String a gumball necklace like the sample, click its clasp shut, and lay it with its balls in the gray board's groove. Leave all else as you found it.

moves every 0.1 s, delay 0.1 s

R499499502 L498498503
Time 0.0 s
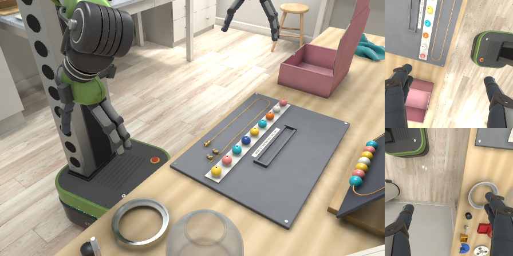C536 R450595374500600500589500455126t500425646i512574647m488574647e422518438 L541574467500600500411500545126t500575645i512426647m488426647e503482517

B501499499
B507496496
B516491490
B527486483
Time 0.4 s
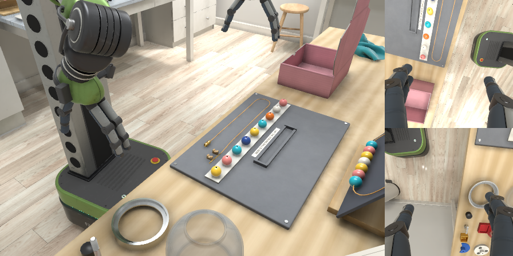C536 R449595373500600500589500454126t500425646i512574647m488574647e422518437 L541574465500600500411500546126t500575645i512426647m488426647e504481516

R502501497 B536480477
Le499503503 B543476473
B547473471
B548473470
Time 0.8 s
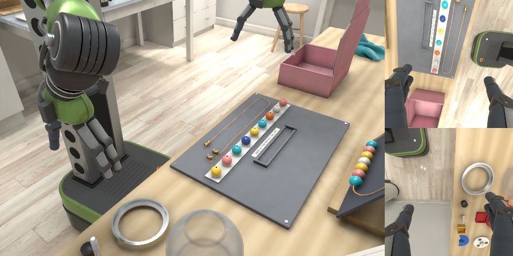C536 R449595355500600500586500448126t500425646i512574647m488574647e425517423 L546574442500600500414500552126t500575645i512426647m488426647e511480497

B547474470
B543476472
B537479476
B529484482
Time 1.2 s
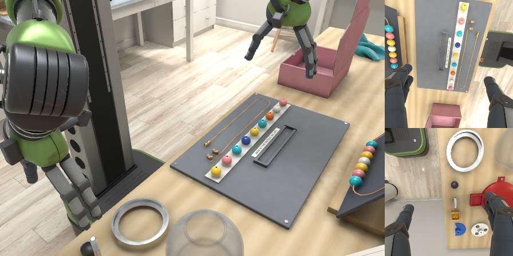C536 R445596333500600500581500442126t500425646i512574647m488574647e427518404 L550574411500600500419500559126t500575645i512426647m488426647e519482470

B520490488
hold
hold
hold
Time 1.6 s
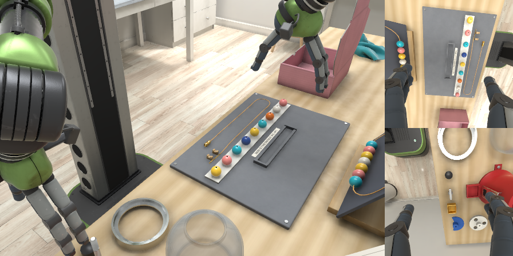C536 R444596326500600500579500439126t500425646i512574647m488574647e427518395 L551575400500600501421499561126t500575645i512426647m488426647e522482458

hold
hold
hold
hold
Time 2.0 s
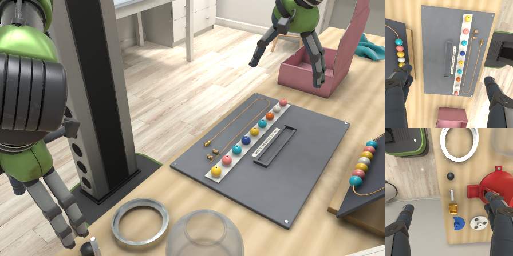C536 R443595327500600500579500439126t500425646i512574647m488574647e427518395 L550574403500600500421500561126t500575645i512426647m488426647e522482458

hold
hold
hold
hold
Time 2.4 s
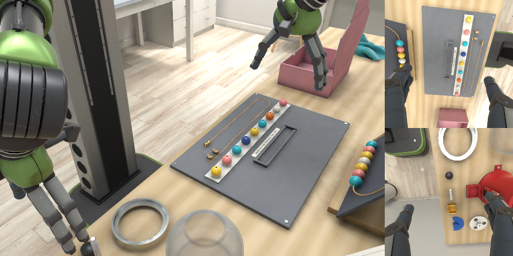C536 R443595326500600500579500439126t500425646i512574647m488574647e428518395 L550574401500600500421500561126t500575645i512426647m488426647e522482458

hold
hold
hold
hold
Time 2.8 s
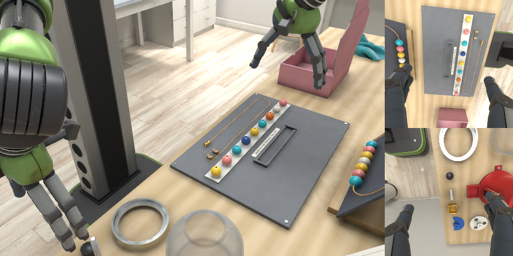C536 R443595327500600500579500439126t500425646i512574647m488574647e428518395 L550574402500600500421500561126t500575645i512426647m488426647e522482458

hold
hold
hold
hold
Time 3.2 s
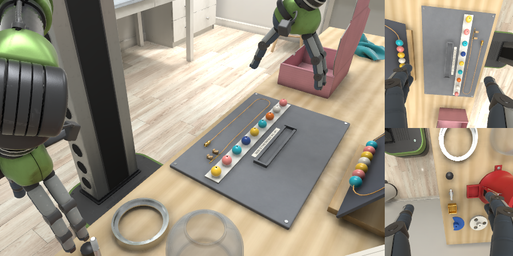C536 R443595327500600500579500439126t500425646i512574647m488574647e428518395 L550574402500600500421500561126t500575645i512426647m488426647e522482458

hold
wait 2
R513502508498500495500t500503500i500497500m500497500 L501500500494505499500t500497500i500504500m500504500
R527504514497499489500t500512500i500489500m500489500 L504502496489511498500t500488500i500512500m500512500
R543506522495499483500i500488500m500488500 L506504493485516497500t500488500i500512500m500512500
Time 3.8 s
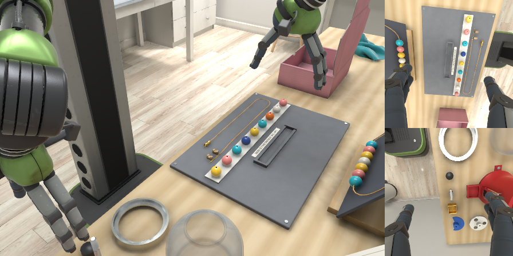C536 R444595327501600500579499439126t500426646i512573647m488573647e428518395 L550574401500600499421500562126t500574646i512427647m488427647e522483459

R551504526495499479500t500511499i500489499m500489499 L507504491485518497500t500489500i500511500m500511500
R555502530495500477500t500510499i500490499m500490499 L507504490485519497500t500489500i500511500m500511500
R556499532496500476500t500511500i500489500m500489500 L507504489485519497500t500489500i500511500m500511500
R554495534497501476500t500512500i500488500m500488500 L506503488486519496500t500489500i500510500m500510500
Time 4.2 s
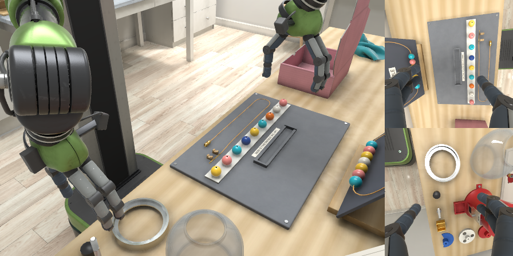C536 R460597334522597494578479441100t500440645i512558647m488558647e427523405 L553576398501598482434514574101t500560646i512442647m488442647e519493464

R553491536498501476500t500513500i500487500m500487500 L505503489487519496500
R550486538499501476500t500512500i500488500m500488500 L504502491487520496500t500499500i500502500m500502500
R548483539500501475500t500512500i500488500m500488500 L503500492488520496500t500493500i500506500m500506500
R545479540501502475500t500512500i500488500m500488500 L502500494488521495500t500480498i500515499m500515499
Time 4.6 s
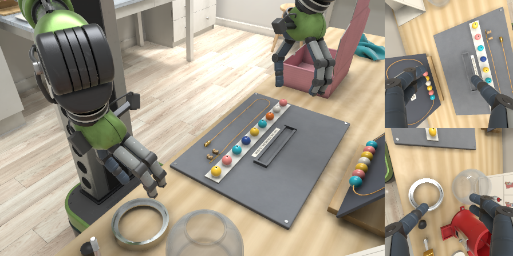C536 R479595344546588491569458441071t500455645i512544646m488544646e424527415 L555577393499595467453528584082t500550646i512451647m488451647e518496467

R543477540502503475500t500512500i500488500m500488500 L501499494489521495500t500495500i500504500m500504500
R539474540504503476500t500512500i500488500m500488500 L499499495490521494500t500506500i500496500m500496500
R536472539505503477500t500512500i500488500m500488500 L498498496491521494500
R532470538507504477500t500512500i500488500m500488500 L497498496491521494500
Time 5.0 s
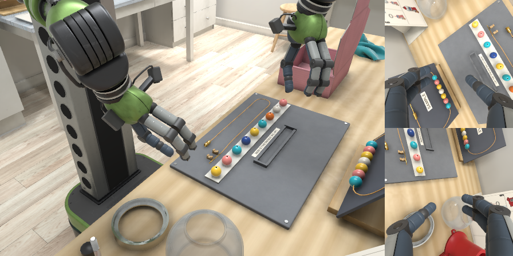C536 R494588357568572490553442438043t500469646i512530647m488530647e420530426 L555577390494590456475541588067t500542646i512457647m488457647e516500470

R529469536508505477500 L496498498492522494500
R526469534510505478500t500509497i500493498m500493498 L495498498492522494500
R523469531511506479500t500503500i500497500m500497500 L494498500493522494500
R520469528512506480500t500507498i500495499m500495499 L494497500494522493500
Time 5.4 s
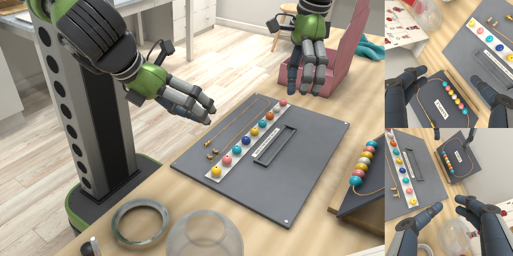C536 R505578369584554491534436431020t500482645i512518646m488518646e415531433 L554577388488586450500550586079t500549646i512453647m488453647e514504473

R517469525513507480500t500516493i500487495m500487495 L493497501495522493500
R514470521513507481500t500502500i500498500m500498500 L492497501495522492500
R511472518514507482500t500509496i500492497m500492497 L491497502495522492500
R509473514515508483500t500491505i500505503m500505503 L491498503496522492500
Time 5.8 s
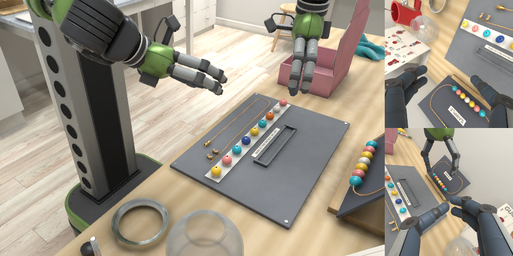C536 R511567377593535490514441421000t500493641i512510643m488510643e411531439 L552576388482584448526555580079t500549646i512453647m488453647e511508475

R507474511516508484500 L490497504497522492500
R506476508517508485500t500491504i500506503m500506503 L490498505498522492500
R504478506517508485500i500503501m500503501 L489497505498522492500
R502480503518508486500 L489498506498522492500
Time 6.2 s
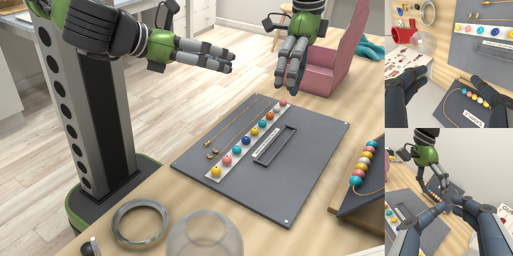C536 R514558381597520486497455411011t500485645i512514646m488514646e409531443 L549575389476584450550554568079t500549646i512453647m488453647e508511478

R500481500518509487500 L489497506498522491500
R499483497518509487500 L489498507499522491500
R498484495518509488500 L489497507500522491500
R497486494519509488500 L490497508500522490500
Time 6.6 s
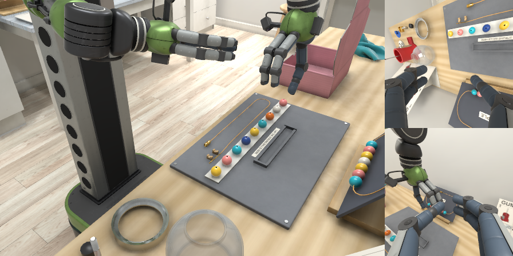C536 R515552380597508479482476405014t500484646i512515647m488515647e407531445 L545575391473585455570550551079t500549646i512453647m488453647e504515482

R496487493518508489500 L490497508501522490500
R496492495513506492500 L490497508501522490500
R497495497 L490496509502522490500
L491496509502521489500
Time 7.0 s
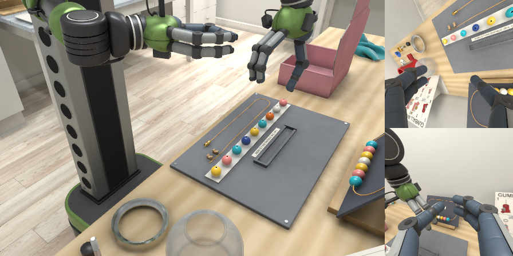C536 R514547378596501471471498404014t500484646i512515647m488515647e406531447 L542574393472589463586540532079t500549646i512453647m488453647e501517484

L491496509502521489500
L491495509502521489500
L492495510502521489500
L492495510503521489500
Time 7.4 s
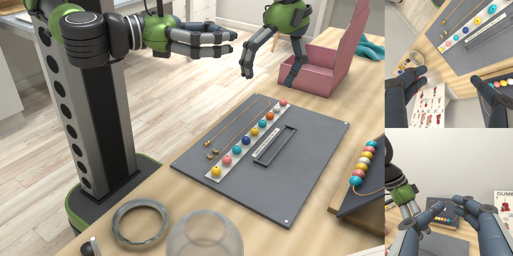C536 R514547377595500470470500405014t500484646i512515647m488515647e406531447 L539573396475593472595529510079t500549646i512453647m488453647e498520487

L493494510503520488500
L493493510504520488500
L494492510504520487500
L494492510504520487500
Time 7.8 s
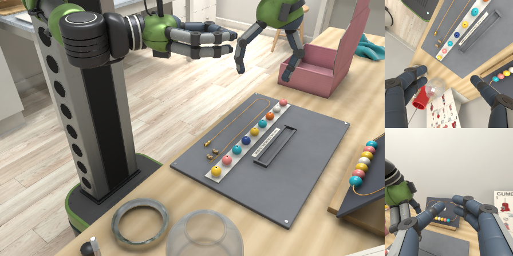C536 R514547377595500470470500405014t500484646i512515647m488515647e406531447 L537571399482596480598516488079t500549646i512453647m488453647e494522491

L495491510504519487500
L496490511505519487500
L497489510505519486500
L497488510505519486500
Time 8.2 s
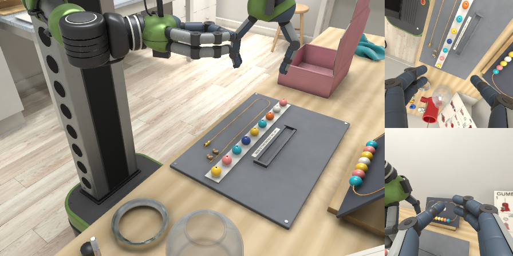C536 R514547377595500470470500405014t500484646i512515647m488515647e406531447 L536569402493599488594502466079t500549646i512453647m488453647e491524495

L498489510505517486500
L498491507504512490500
hold
hold
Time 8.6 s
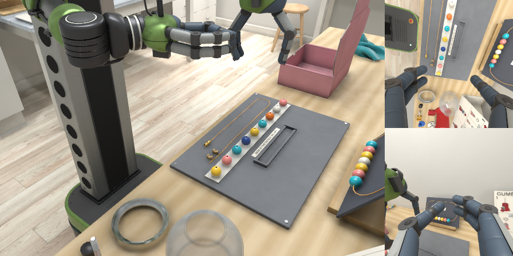C536 R514547377595500470470500405014t500484646i512515647m488515647e406531447 L536565405507600494585491448079t500549646i512453647m488453647e488526498

hold
hold
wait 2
R499498503 L499499503
hold
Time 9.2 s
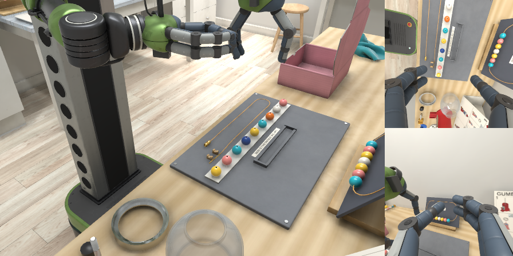C536 R514547377595500470470500405014t500484646i512515647m488515647e406531447 L536565405508599494584490447079t500549646i512453647m488453647e488526499

hold
hold
R500499502
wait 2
R499501502 L499500501
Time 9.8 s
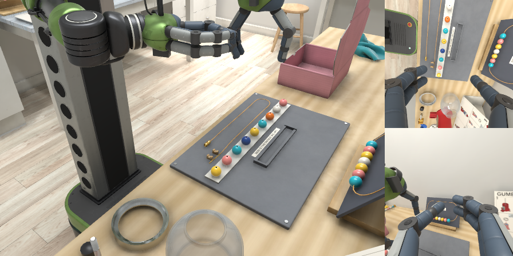C536 R514547378595500470470500405014t500484646i512515647m488515647e406531447 L536565406508599494584490447079t500549646i512453647m488453647e488526499

R499505502e500505500 L499504501e500505500
R499511501e500511500 L499510501e500511500
R500517501e500519499 L500518501e500519500
R500524501e501524499 L500524501e500524500
